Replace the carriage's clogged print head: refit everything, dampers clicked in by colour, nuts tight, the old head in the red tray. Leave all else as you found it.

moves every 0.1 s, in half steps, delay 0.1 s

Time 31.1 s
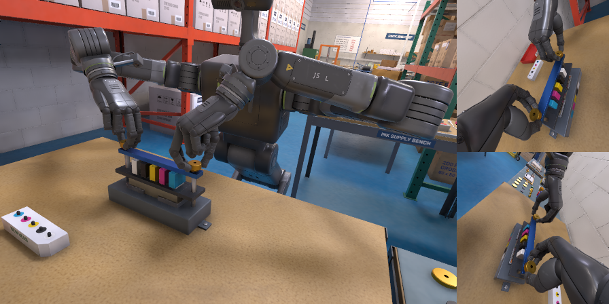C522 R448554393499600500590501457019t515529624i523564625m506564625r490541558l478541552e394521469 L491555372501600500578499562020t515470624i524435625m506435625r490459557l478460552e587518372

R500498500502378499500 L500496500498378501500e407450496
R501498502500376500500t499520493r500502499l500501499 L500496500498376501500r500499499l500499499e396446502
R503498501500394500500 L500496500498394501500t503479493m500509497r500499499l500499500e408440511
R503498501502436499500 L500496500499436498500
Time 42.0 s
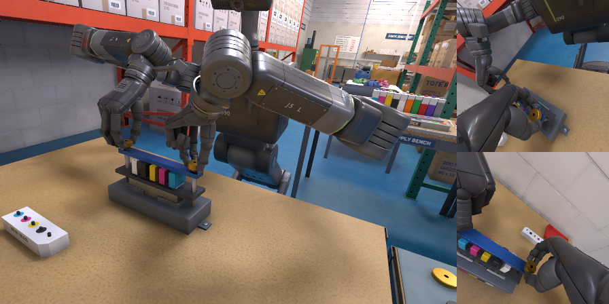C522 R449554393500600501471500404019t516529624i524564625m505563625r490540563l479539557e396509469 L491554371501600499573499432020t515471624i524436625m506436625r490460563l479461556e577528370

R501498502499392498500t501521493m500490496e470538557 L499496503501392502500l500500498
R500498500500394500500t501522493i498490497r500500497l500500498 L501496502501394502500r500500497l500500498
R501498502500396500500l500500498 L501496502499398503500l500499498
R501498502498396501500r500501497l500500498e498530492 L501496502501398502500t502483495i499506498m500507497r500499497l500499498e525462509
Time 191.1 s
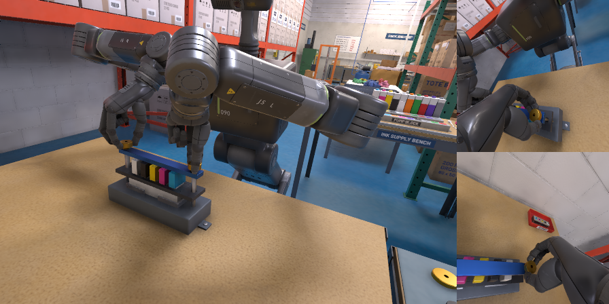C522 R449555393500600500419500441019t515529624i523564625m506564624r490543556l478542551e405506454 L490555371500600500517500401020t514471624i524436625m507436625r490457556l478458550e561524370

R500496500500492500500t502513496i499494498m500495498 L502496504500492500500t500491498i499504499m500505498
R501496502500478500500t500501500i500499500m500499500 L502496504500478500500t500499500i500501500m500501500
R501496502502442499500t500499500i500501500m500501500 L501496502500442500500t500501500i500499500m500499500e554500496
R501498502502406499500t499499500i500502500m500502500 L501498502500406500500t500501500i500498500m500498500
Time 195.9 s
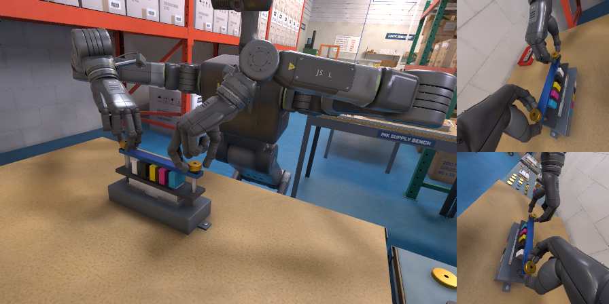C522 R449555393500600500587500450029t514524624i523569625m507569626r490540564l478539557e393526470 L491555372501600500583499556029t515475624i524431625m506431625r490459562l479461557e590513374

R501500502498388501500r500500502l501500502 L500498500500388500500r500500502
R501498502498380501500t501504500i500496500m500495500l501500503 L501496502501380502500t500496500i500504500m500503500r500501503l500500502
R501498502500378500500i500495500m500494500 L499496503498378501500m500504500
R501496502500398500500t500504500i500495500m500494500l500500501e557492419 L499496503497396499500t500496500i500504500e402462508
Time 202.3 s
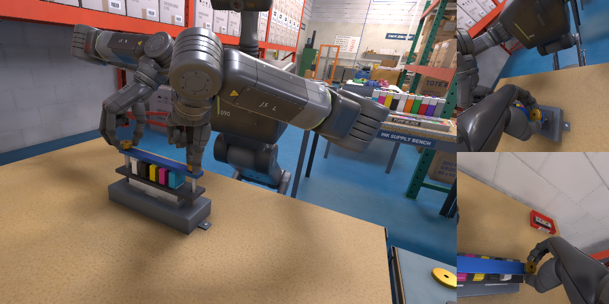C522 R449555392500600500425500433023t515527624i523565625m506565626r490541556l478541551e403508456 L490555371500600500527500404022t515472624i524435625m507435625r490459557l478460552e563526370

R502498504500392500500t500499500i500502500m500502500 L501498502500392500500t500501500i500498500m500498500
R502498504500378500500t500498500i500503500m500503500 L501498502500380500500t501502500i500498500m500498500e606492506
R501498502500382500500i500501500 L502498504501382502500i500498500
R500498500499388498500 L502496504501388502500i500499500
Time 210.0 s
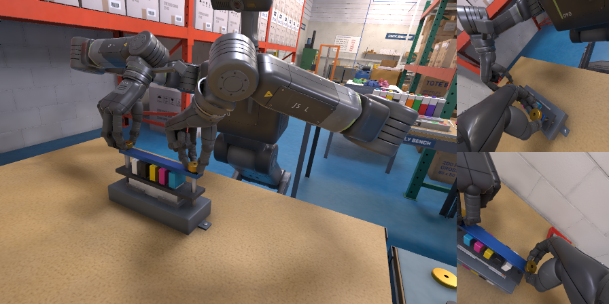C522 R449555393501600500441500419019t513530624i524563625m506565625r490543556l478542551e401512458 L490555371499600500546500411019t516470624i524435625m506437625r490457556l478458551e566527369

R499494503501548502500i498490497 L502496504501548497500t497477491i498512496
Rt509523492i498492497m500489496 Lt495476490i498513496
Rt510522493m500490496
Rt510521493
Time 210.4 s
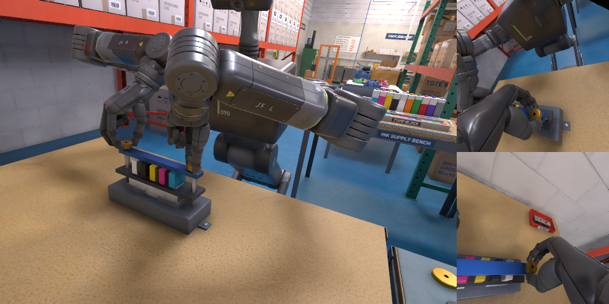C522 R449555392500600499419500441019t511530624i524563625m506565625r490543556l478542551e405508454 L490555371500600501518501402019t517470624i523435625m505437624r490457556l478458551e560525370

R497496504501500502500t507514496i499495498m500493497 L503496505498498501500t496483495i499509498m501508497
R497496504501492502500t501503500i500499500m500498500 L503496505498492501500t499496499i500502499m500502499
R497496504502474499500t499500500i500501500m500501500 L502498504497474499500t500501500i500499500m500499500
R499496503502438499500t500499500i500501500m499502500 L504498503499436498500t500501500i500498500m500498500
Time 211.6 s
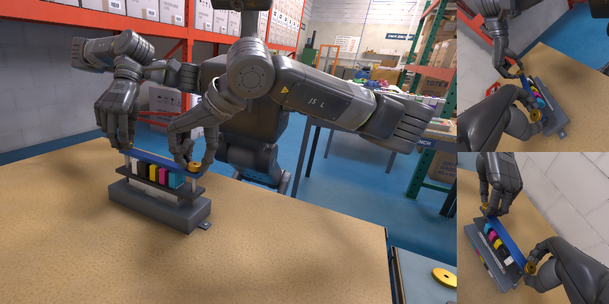C522 R449555393500600500490500400020t515528624i523564625m506564625r490540565l479539559e393516471 L490555371501600500585500448022t515472624i524434625m506435625r490460566l479461559e582525371

R504498503500560500500t504536484i498482493m499482491l501500497e523476458 L501498502500548500500t502482495i499508498m500507497r500500497l501500497
R503498501500572500500t506536484i497481493m499480491r500500497l501501498 L499498503501558502500t502479493i498510497m500508496r500500497l501500497
R502498499500574500500t508536484m500480490r500500497l501500498 L500496504500562500500t500476491i498512496m499510496r500500497
R500498500500576500500t511536484m500479490l500500498e540474440 L503496505500562500500t499473489i498515495m499511495r500500497l500500498
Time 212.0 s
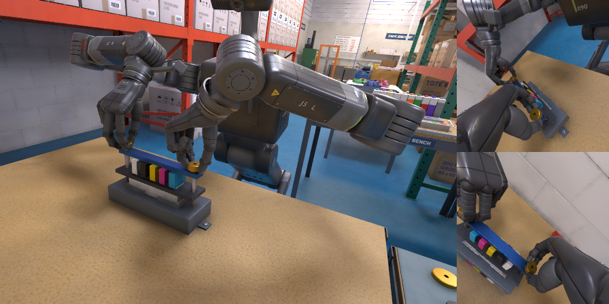C522 R449555392500600500455500411017t508530623i524560624m505564625r490540562l479540556e399511463 L490555371500600500566500425019t519469624i523434625m506436624r490460562l479461556e574526370

R499498503500568500500t515537484i497485494r500500497l500500498 L503496505500554500500t497470487i498517494m500512495r500500497l500500498
R498496505501542502500t517536484i497487494m498480490l500500498 L503496505500534500500t496467485i498519494m501513495l500500498
Rt519534486i498488495m498480491r500501497l500501498 Li498520493r500499497l500499498
Rt520532487i498489496m498481491l500501498 Lt494467484l500499498
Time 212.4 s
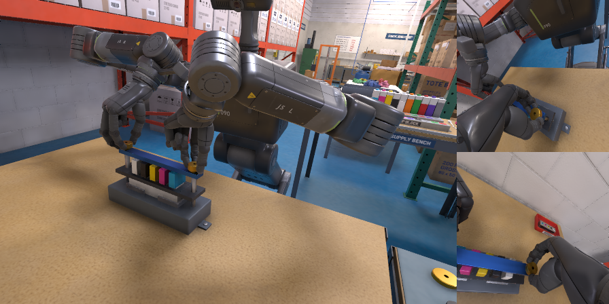C522 R449555392500600500426499432017t505530623i524559624m506565625r490540558l479540553e404508456 L490555371499600500541501409017t522468623i524434625m505438624r490460559l479461553e567527370

Lm500513494
R500498504t517529489i497490496m499483492r500501499 Lt497470487i497517494m500511495
Rt507513497i498495498m501493497 Lt496486496i499508498m500505498
R501496502t498499500i499499499m502501500r500500501l500500501 Lt500501500i500499500m501500500l500500501
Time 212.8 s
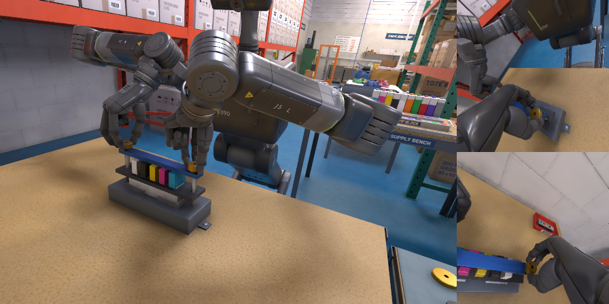C522 R449555392499600500426499432017t508530623i526560625m504564625r490541557l478541552e404508456 L490555371499600500541500409017t522469624i524434625m505438624r490459557l479460552e567527370

Rt499498500i499500500m501502501r500499501 Lm500499500
R499498503t499498500i499501500m501502500 Lt500501500i500498500m500498500
Rt500498500i499501500m501502500 Lt499501500i500498500m500498500
R501498502t500496500i500502500m501504500 L504496503t499503500i500496500m500496500
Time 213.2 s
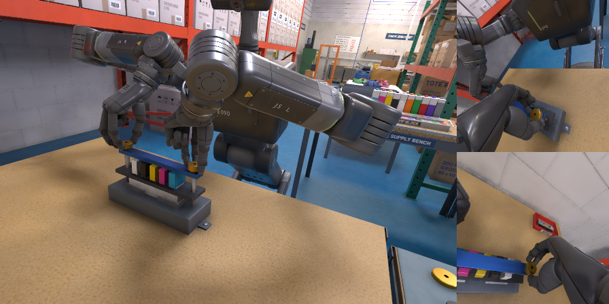C522 R449555392500600500426500433023t506527623i525563625m506567626r490540558l478541553e404508456 L490555371499600500540500409023t522472624i524432625m505435625r490459557l478460553e567527370

R502484504t504491501i500510500m500509500r500500503l500500502 L503482501499496498500t496508500i500493500m501491500r500500503l501501502
R498468505t506499501i499505500m500501500r500500504 L506464499500492500500t495503500i500499500m501496500r500501504l501502503e504478500
R480460522500488500500t507497501i499507500m500503500r500499504l501498503 L523460497500470500500t495506500i500496500m501494500l500501505e541478500
R456466544500470500500t505494500i499508500m500506499r500499503l501498503 L546470493500444500500t497508500i500494500m500493500r500500505l500500504e589488504
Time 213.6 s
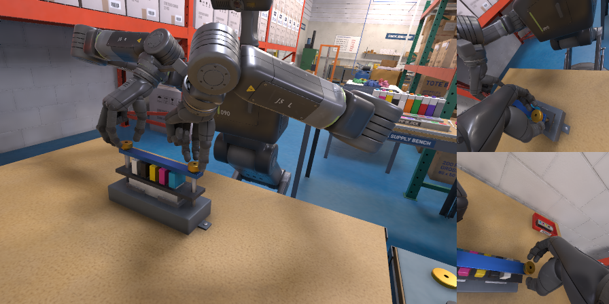C522 R448550394500600500427500431033t511523624i524570625m506571626r490540561l478540555e403507458 L492550371500600500547500412034t518477624i524428625m506429625r490460561l479461556e570524370

R437472564500458500500t503492500r500500502l501499504 L563480491500424500500t498507500e618496511
R428478573500452500500t502494500r500500502 L567484489500416500500r500499503l501500502e628494522
R427480576499452498500r500500502l500500502 L567486489500414500500t499502500r500500502
R426482574500452500500 L567488489500414500500l500500501
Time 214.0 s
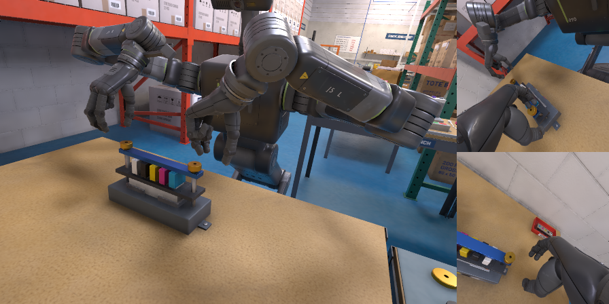C522 R436546405500600500448500415047t514516624i524578625m506579625r491540564l479539558e391511483 L503547369500600500582500443047t516484624i524422625m506422625r491459565l479461559e594522374

R427480571500452500500r500500502l500500501 L564486488500416500500
R429480570500452500500 L566486487500416500500
R441484559500460500500r499501501 L567486489501416502500
R456488544500472500500 L567488489501416502500
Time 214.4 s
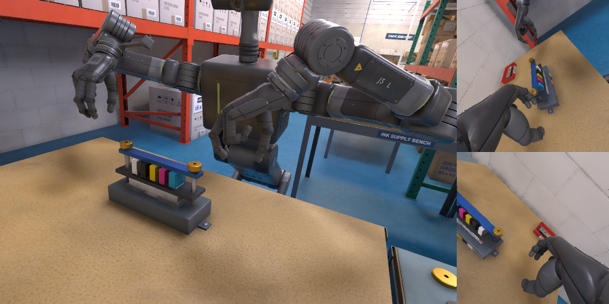C522 R422543418500600500477500403048t515515624i524578625m506579625r491540566l479539559e388519509 L516545366500600500600500497048t515485624i524422625m506422625r491460566l479461559e613521383

R477494524501484502500 L566488487500416500500e563486545
R491496509 L564488488500418500500e549490540
L556488490500428500500e534496529
R501496502500500500500 L544490492500444500500e521500518
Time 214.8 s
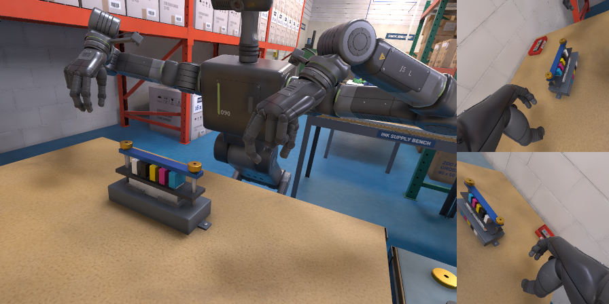C522 R417542422500600500487500401048t515515624i524578625m506579625r490540566l479539560e388521513 L528543364500600500586500551048t515485624i524422625m506422625r491460566l479461559e623520391

R501498502 L528492496500464500500e510494510
hold
hold
hold
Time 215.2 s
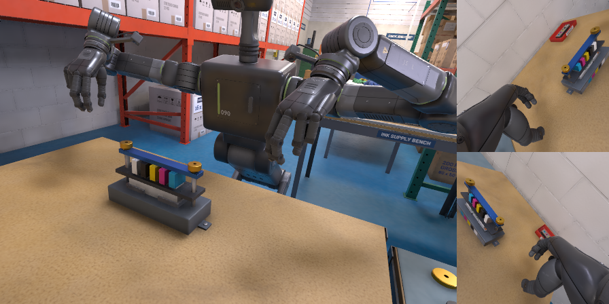C522 R417542422500600500487500401048t515515624i524578625m506579625r490540566l479539560e388521514 L533542363500600500573500568048t515485624i524422625m506422625r491460566l479461559e625519392

hold
L501498502500500500500
hold
hold
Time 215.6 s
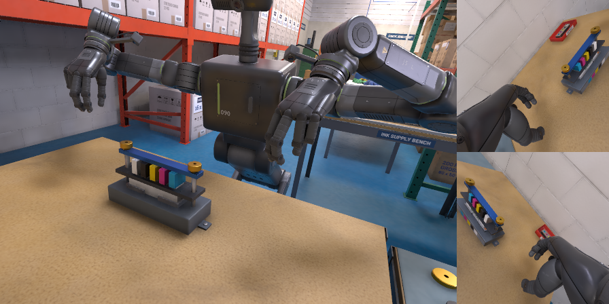C522 R417542422500600500487500401048t515515624i524578625m506579625r490540566l479539560e388521514 L533542363500600500573500568048t515485624i524422625m506422625r491460566l479461559e625519392

hold
hold
hold
hold
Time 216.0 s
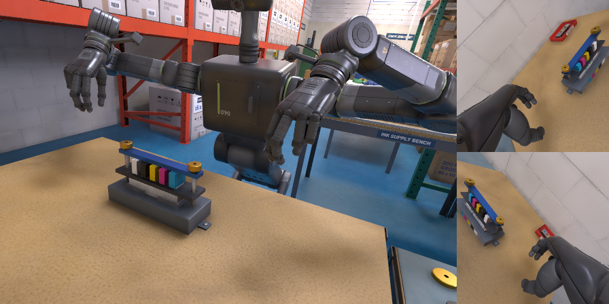C522 R417542422500600500487500401048t515515624i524578625m506579625r490540566l479539560e388521514 L533542363500600500573500568048t515485624i524422625m506422625r491460566l479461559e625519392

hold
hold
hold
hold
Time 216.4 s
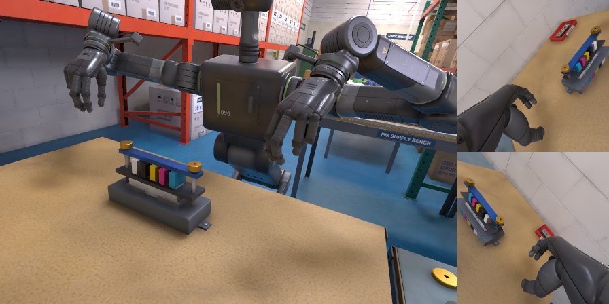C522 R417542422500600500487500401048t515515624i524578625m506579625r490540566l479539560e388521514 L533542363500600500573500568048t515485624i524422625m506422625r491460566l479461559e625519392

done
